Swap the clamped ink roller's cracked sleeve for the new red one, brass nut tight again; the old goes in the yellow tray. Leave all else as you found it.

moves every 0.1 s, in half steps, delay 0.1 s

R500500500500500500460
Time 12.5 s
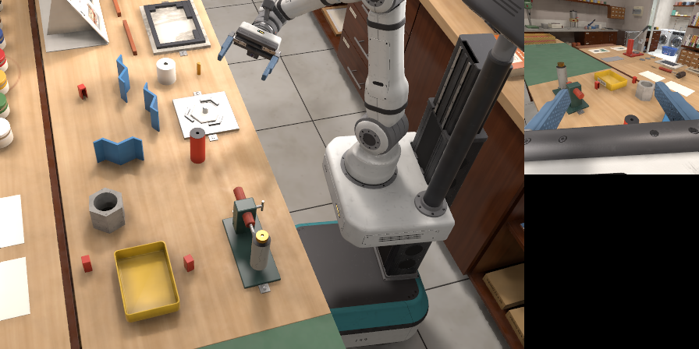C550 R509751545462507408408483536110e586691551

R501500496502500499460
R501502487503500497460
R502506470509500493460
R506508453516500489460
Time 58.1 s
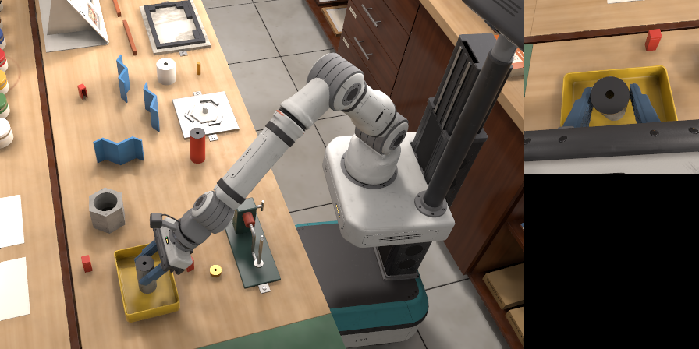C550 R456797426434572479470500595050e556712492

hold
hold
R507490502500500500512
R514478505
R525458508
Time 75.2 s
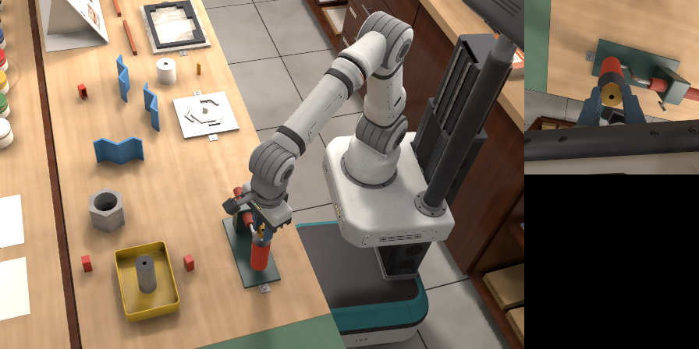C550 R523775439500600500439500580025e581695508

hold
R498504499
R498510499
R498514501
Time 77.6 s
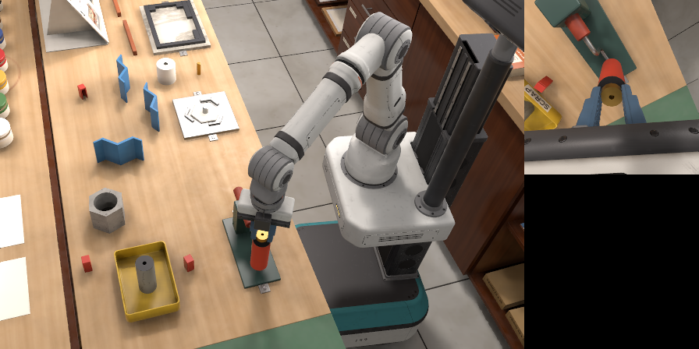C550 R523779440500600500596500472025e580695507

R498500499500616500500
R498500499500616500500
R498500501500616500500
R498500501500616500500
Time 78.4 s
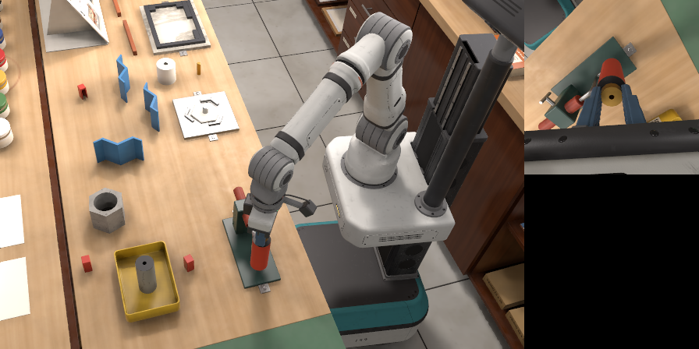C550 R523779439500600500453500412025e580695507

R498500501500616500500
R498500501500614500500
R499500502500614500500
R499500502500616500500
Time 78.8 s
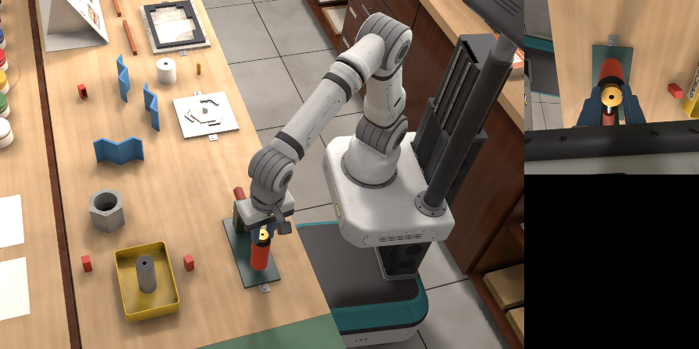C550 R523779439500600500403500475025e580695507

R499500502500616500500
R501500502500608500500
R501500502500568500500
R501500502500526500500
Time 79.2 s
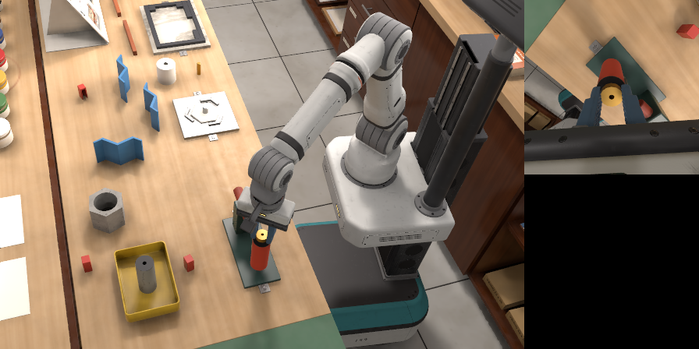C550 R523779439500600500409500542025e580695507

R501500502500506500500
hold
hold
R501500502500500500510
R501500502500500500509
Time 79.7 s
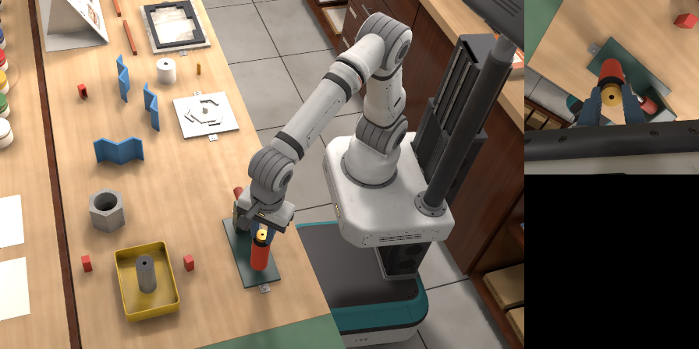C550 R523779439500600500411500546025e580695507

hold
hold
R500500500500492500500
R500500500500452500500
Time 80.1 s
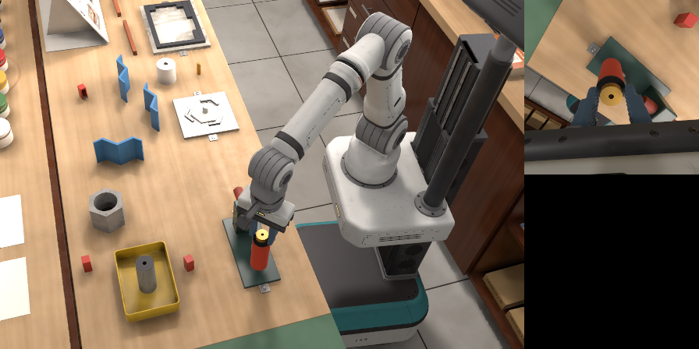C550 R523780440500600500411500545034e580695507

R500500500500412500500
R500498500500390500500
R500498500500386500500
R500500500500386500500
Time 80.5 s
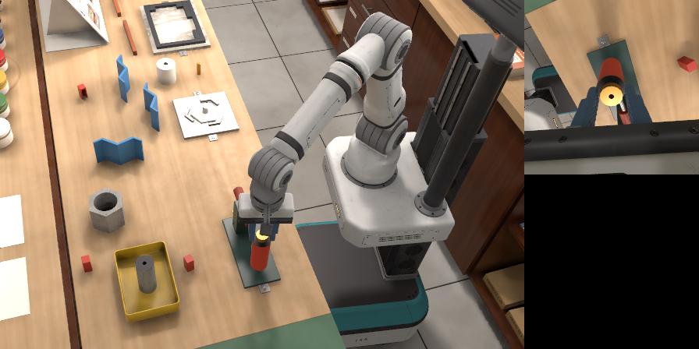C550 R523779440500600500401500484034e580695507

R500500500500386500500
R500500500500386500500
R500500500500386500500
R500500500500386500500
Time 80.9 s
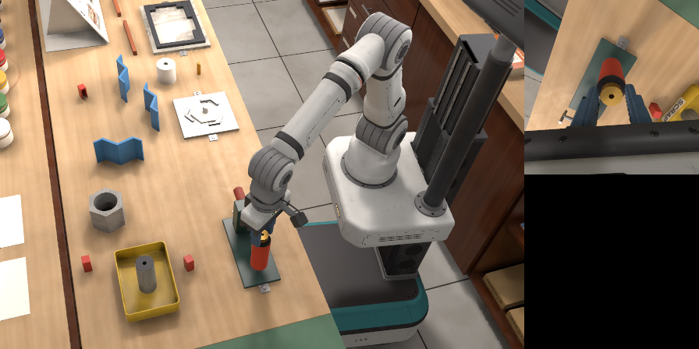C550 R523779440500600500445500416034e580695507

R500498500500386500500
R500498500500386500500
R500498500500386500500
R500500500502386499500
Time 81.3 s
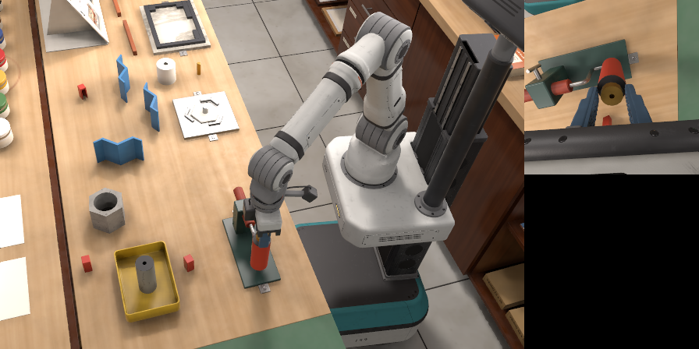C550 R523779439500600500525500403034e580695507

R500500500502386499500
R502500499500386500500
R500500500498386501500
R500500500500386500500
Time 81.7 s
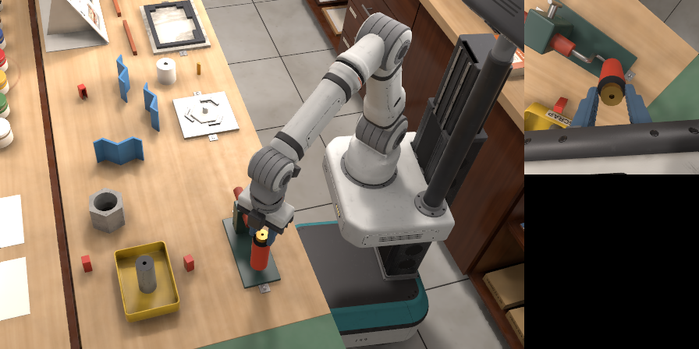C550 R523779439500600500593500463034e580695507

R500500500500386500500
R500500500500386500500
R500498500500386500500
R500498500500386500500
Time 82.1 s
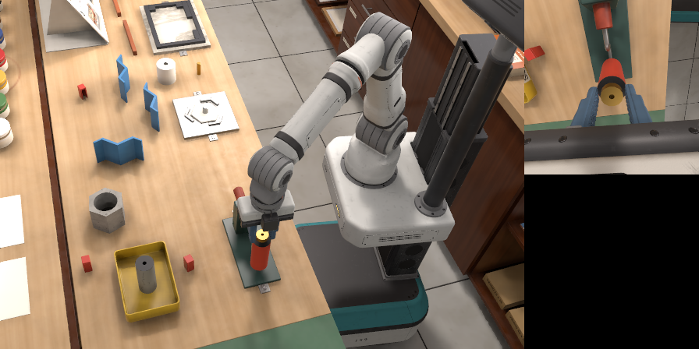C550 R523779440500600500594500535034e580695507

R500500500500386500500
R500500500500386500500
R500500500500386500500
R500500500500386500500
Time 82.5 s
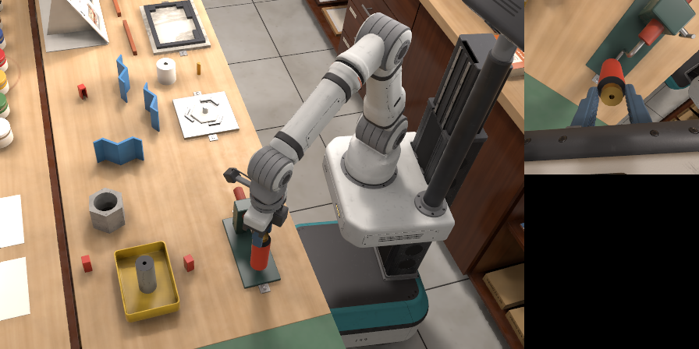C550 R523779439500600500527500596034e580695507

R500498500500386500500
R500498500500386500500
R500500500498394501500
R500500500498432501500
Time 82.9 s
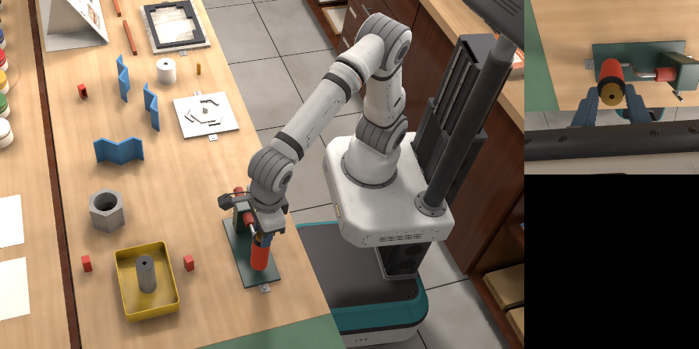C550 R523779439500600500457500590034e580695507

R500500500500474500500
hold
R500500500500500500466
hold
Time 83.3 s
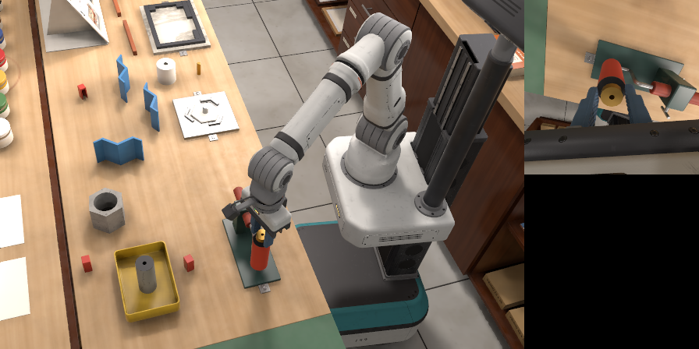C550 R523779439500600500439500579034e580695507

hold
hold
hold
hold
R500500500500508500500
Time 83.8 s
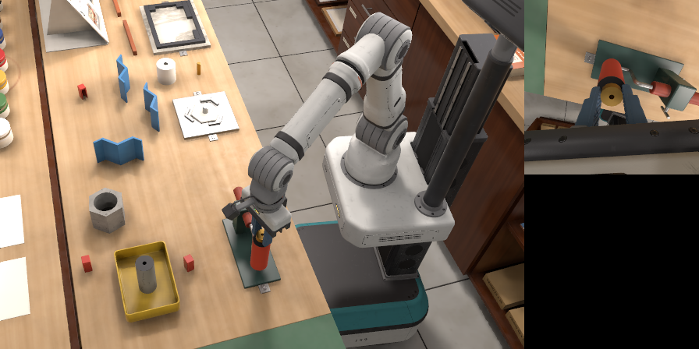C550 R523779439500600500439500579027e580695507

R500500500500546500500
R500500500500588500500
R500500500500610500500
R502500499500614500500
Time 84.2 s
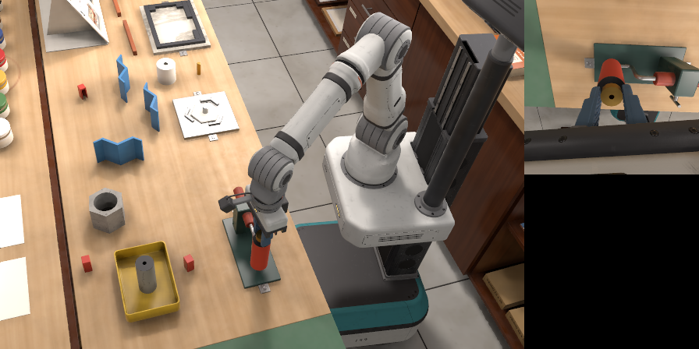C550 R522779439500600500467500595027e580695507

R502500499500614500500
R502500499500614500500
R502500499500614500500
R502500499500614500500
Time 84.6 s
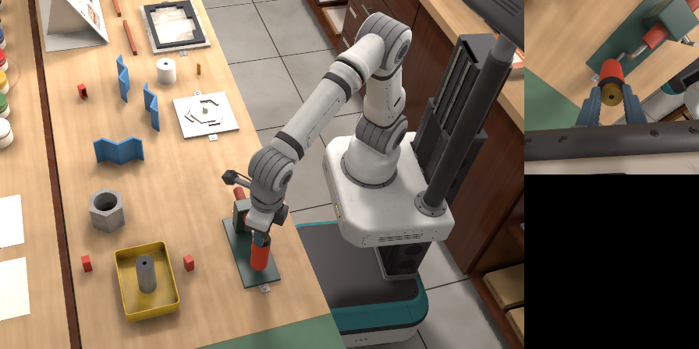C550 R523779440500600500557500582027e580695507

R501500498500616500500
R501500498500616500500
R499500498500614500500
R499500498500614500500
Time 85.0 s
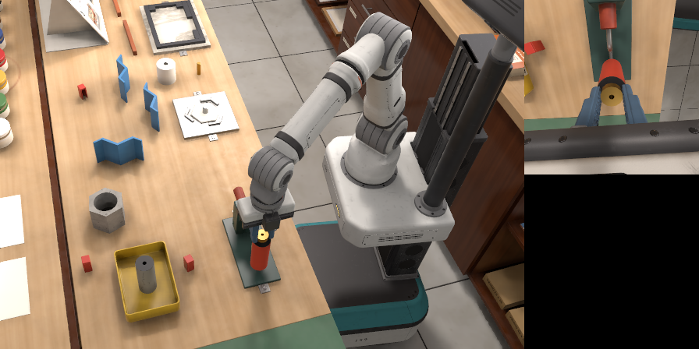C550 R523779440500600500597500522027e580695507

R499500498500614500500
R499500498500614500500
R499500498501614502500
R499500498501614502500
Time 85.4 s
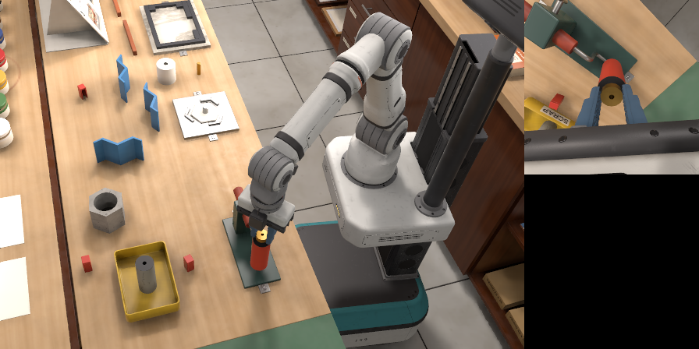C550 R523779440500600500582500443027e580695507

R499500498500614500500
R498500499500614500500
R498500499501614502500
R498500499501614502500
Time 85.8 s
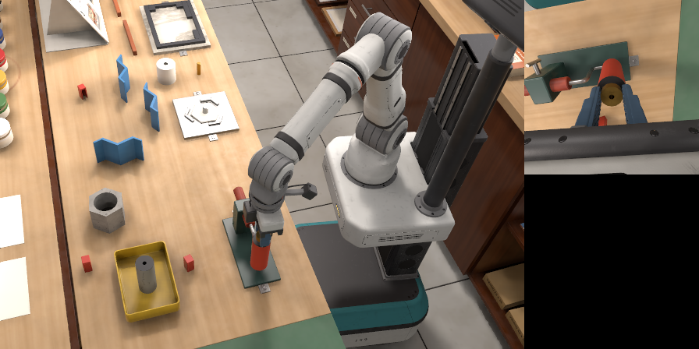C550 R523779439500600500513500401027e580695507

R498500501500614500500
R498500501500614500500
R498500501501614502500
R498500501501614502500
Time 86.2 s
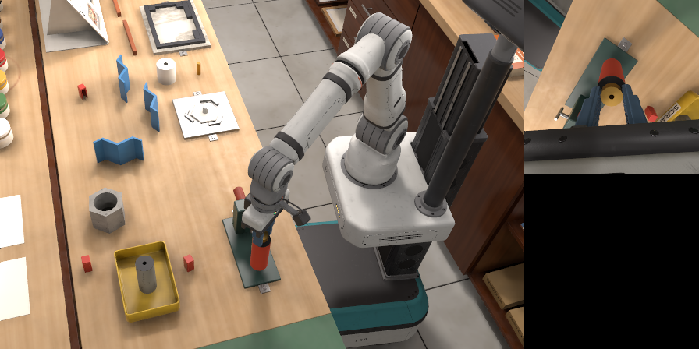C550 R523779439500600500435500424027e580695507

R498500501500616500500
R500500500500616500500
R500500500501614502500
R500500500500606500500
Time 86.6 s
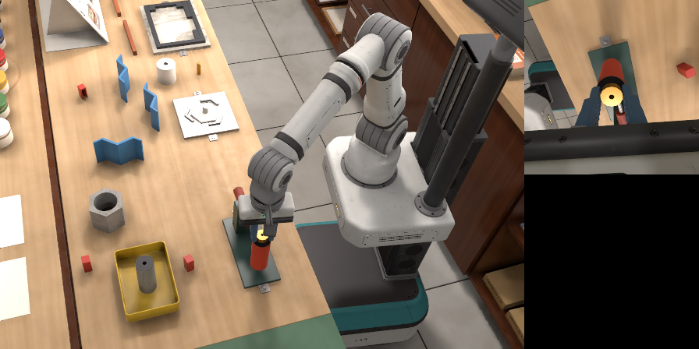C550 R523779439500600500400500508027e580695507

R500500500500568500500
hold
hold
R500500500500500500500
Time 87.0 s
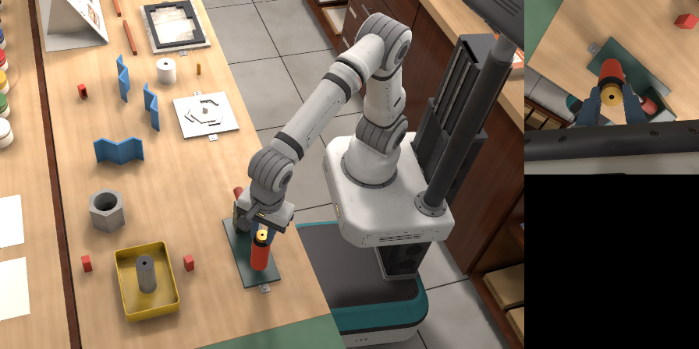C550 R523779439500600500411500546027e580695507

R500500500500500500510
R500500500500500500507
hold
hold
R500500500500492500500
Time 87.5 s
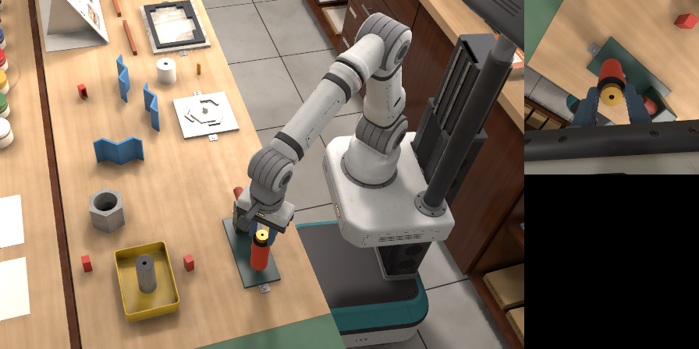C550 R523780439500600500411500546034e580695507

R501498502500454500500
R500498500500412500500
R500500500500390500500
R500500500500386500500
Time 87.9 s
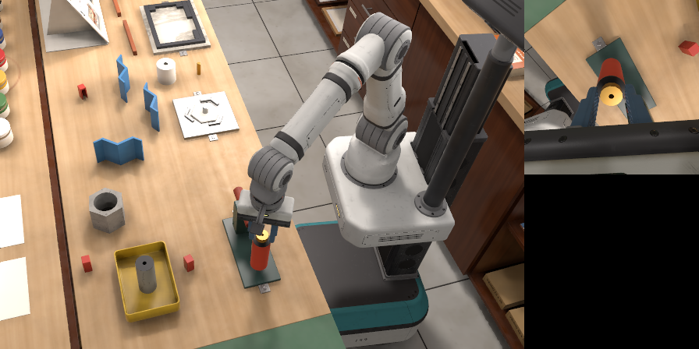C550 R523779439500600500400500505034e580695507

R500500500500386500500
R500500500500386500500
R500500500500386500500
R500500500500386500500
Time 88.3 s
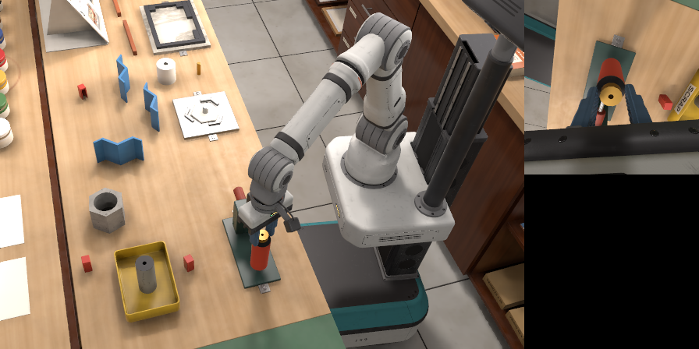C550 R523780439500600500429500429034e580695507

R501498502500386500500
R500500500500386500500
R500500500500386500500
R500500500500386500500
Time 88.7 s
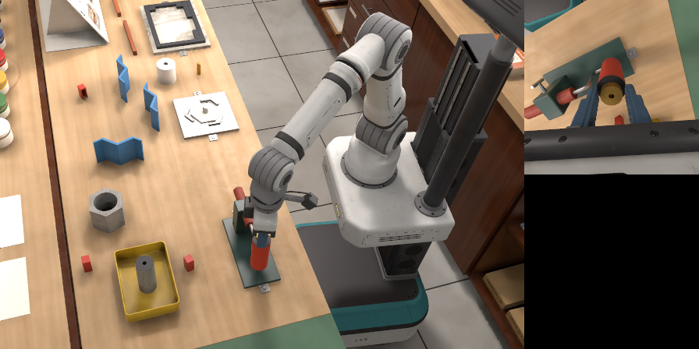C550 R523780439500600500515500401034e580695507

R500498500500386500500
R500498500502386499500
R500500500502386499500
R502500499500386500500
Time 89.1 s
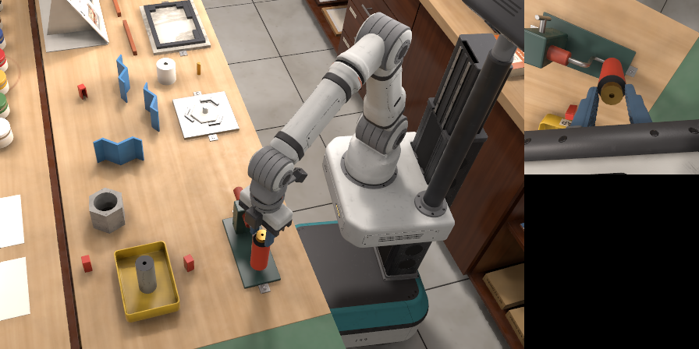C550 R523779439500600500583500445034e580695507

R500500500500386500500
R500500500500386500500
R500500500500386500500
R501500502500386500500
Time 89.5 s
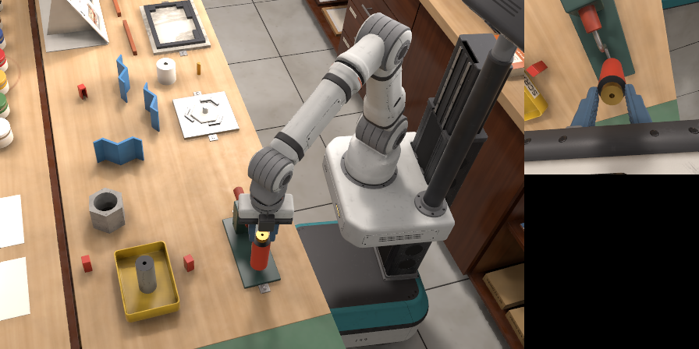C550 R523780439500600500599500515034e580695507

R501500502500386500500
R500500500500386500500
R500500500500386500500
R500498500500386500500
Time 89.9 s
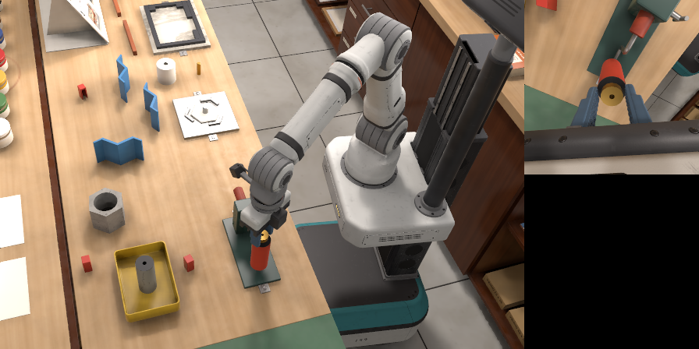C550 R523780439500600500555500583034e580695507

R500500500500386500500
R500500500500386500500
R500500500500386500500
R500498500500394500500
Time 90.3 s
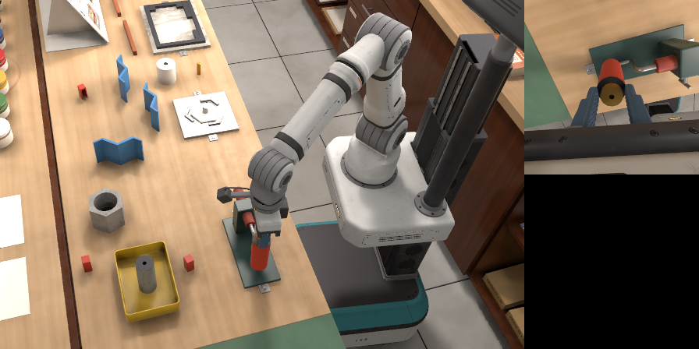C550 R523780439500600500476500597034e580695507

R500500500500432500500
R500500500500474500500
hold
R500498500500500500466
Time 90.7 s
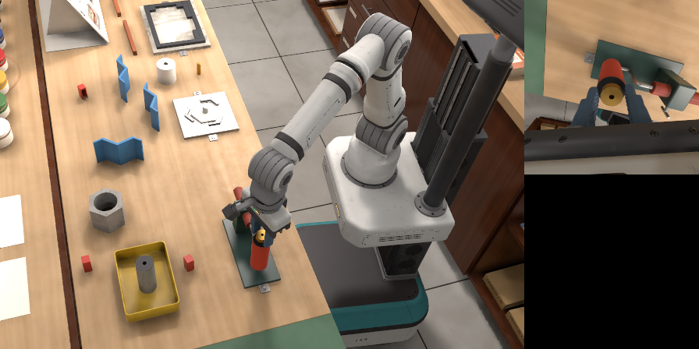C550 R523780439500600500439500579034e580695507

hold
hold
hold
hold
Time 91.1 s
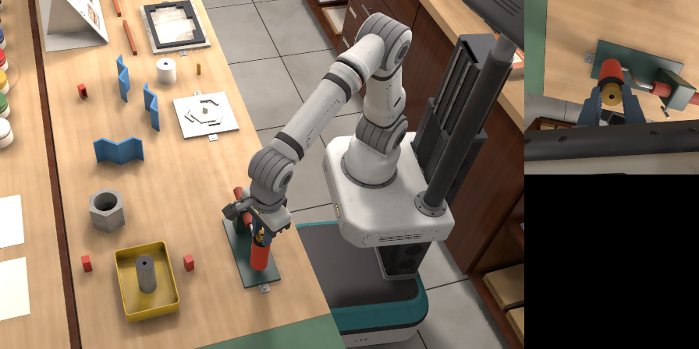C550 R523779439500600500439500579025e580695507

hold
R500500500500508500500
R500500500500548500500
R500500500500590500500
R500500500500610500500
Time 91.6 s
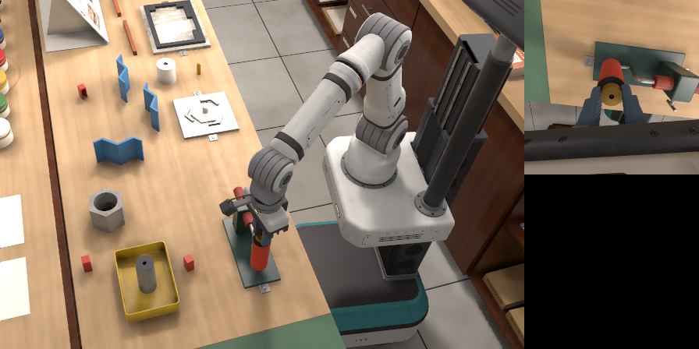C550 R523779439500600500468500595025e580695507

R500500500500612500500
R502500499500614500500
R502500499500614500500
R502500499500614500500
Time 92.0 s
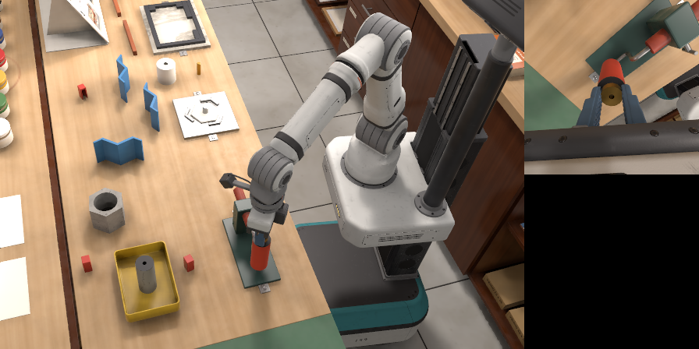C550 R523779440500600500548500587025e580695507

R502500499500614500500
R499500498500614500500
R499500498500614500500
R499500498501614502500
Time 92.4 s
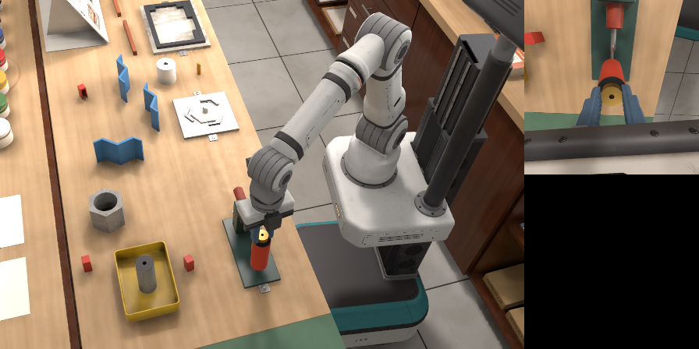C550 R523779440501600500594500533025e580695507

R499500498501614502500
R499500498500614500500
R499500498500614500500
R499500498501614502500
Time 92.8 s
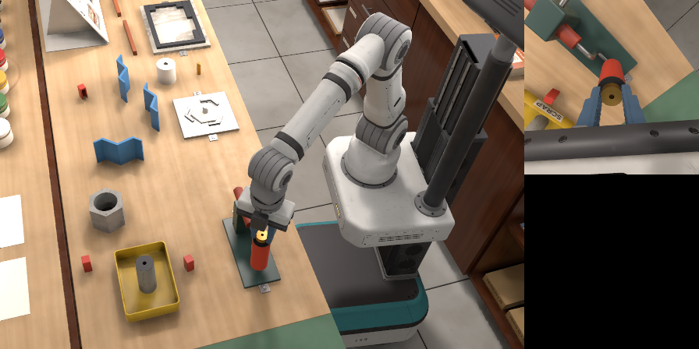C550 R523779440500600500588500452025e580695507

R499500498501614502500
R499500498500616500500
R499500498500616500500
R498500499501614502500
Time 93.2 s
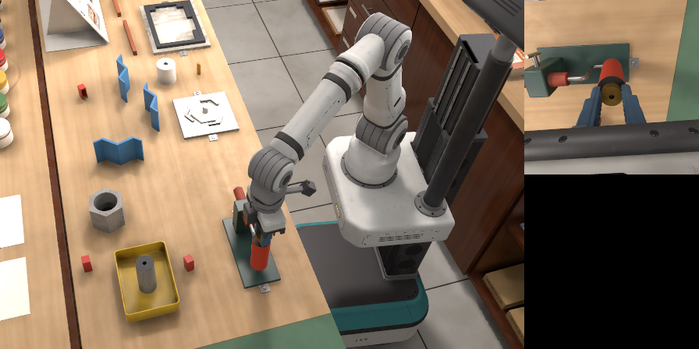C550 R523780439501600500523500403025e580695507

R498500501501614502500
R498500501501614502500
R498500501500614500500
R498500501500614500500
